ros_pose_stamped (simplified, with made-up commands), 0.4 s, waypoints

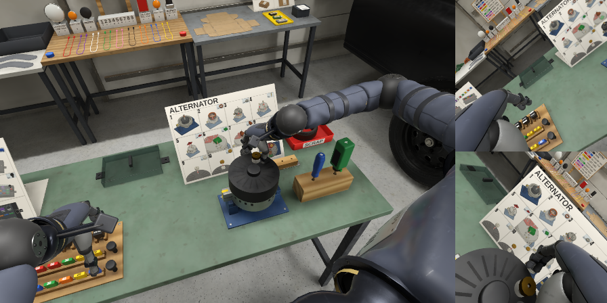R 522 -71 209, 0 0 -100, 100 0 0, 52, tips 15 13 124, 23 79 125, 6 81 124, -10 41 60, -22 40 55. L 460 402 321, 0 0 -100, -94 34 0, 96, tips 15 12 123, 24 -106 124, 6 -106 125, -10 -40 66, -22 -39 59. Base. Camera 101 313 804, 58 -39 -71, -59 -80 -4
right_pose: {position: {x: 0.5218, y: -0.0714, z: 0.2089}, orientation: {x: 0.707, y: 0.707, z: 0.001, w: 0.001}}
right_gripper: {position: 0.0520}
right_thumb: {thumb_x: 0.0151, thumb_y: 0.0131, thumb_z: 0.1240}
right_index: {index_x: 0.0235, index_y: 0.0794, index_z: 0.1250}
right_middle: {middle_x: 0.0061, middle_y: 0.0807, middle_z: 0.1243}
right_ring: {ring_x: -0.0100, ring_y: 0.0405, ring_z: 0.0601}
right_little: {little_x: -0.0217, little_y: 0.0402, little_z: 0.0545}
left_pose: {position: {x: 0.4599, y: 0.4019, z: 0.3207}, orientation: {x: 0.575, y: -0.818, z: 0.000, w: 0.002}}
left_gripper: {position: 0.0960}
left_thumb: {thumb_x: 0.0155, thumb_y: 0.0122, thumb_z: 0.1230}
left_index: {index_x: 0.0236, index_y: -0.1058, index_z: 0.1243}
left_middle: {middle_x: 0.0063, middle_y: -0.1060, middle_z: 0.1249}
left_ring: {ring_x: -0.0102, ring_y: -0.0404, ring_z: 0.0661}
left_little: {little_x: -0.0217, little_y: -0.0393, little_z: 0.0595}
base: {forward: 0.0000, left: 0.0000, turn_left: 0.000}

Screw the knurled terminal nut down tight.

right_pose: {position: {x: 0.5215, y: -0.0740, z: 0.2086}, orientation: {x: 0.707, y: 0.707, z: 0.000, w: 0.000}}
right_gripper: {position: 0.0506}
right_thumb: {thumb_x: 0.0151, thumb_y: 0.0141, thumb_z: 0.1240}
right_index: {index_x: 0.0237, index_y: 0.0795, index_z: 0.1250}
right_middle: {middle_x: 0.0061, middle_y: 0.0797, middle_z: 0.1253}
right_ring: {ring_x: -0.0100, ring_y: 0.0408, ring_z: 0.0634}
right_little: {little_x: -0.0213, little_y: 0.0395, little_z: 0.0585}
left_pose: {position: {x: 0.4605, y: 0.3999, z: 0.3215}, orientation: {x: 0.575, y: -0.818, z: 0.000, w: 0.002}}
left_thumb: {thumb_x: 0.0157, thumb_y: 0.0114, thumb_z: 0.1234}
left_index: {index_x: 0.0235, index_y: -0.1056, index_z: 0.1239}
left_middle: {middle_x: 0.0062, middle_y: -0.1069, middle_z: 0.1247}
left_ring: {ring_x: -0.0103, ring_y: -0.0404, ring_z: 0.0654}
left_little: {little_x: -0.0212, little_y: -0.0387, little_z: 0.0586}
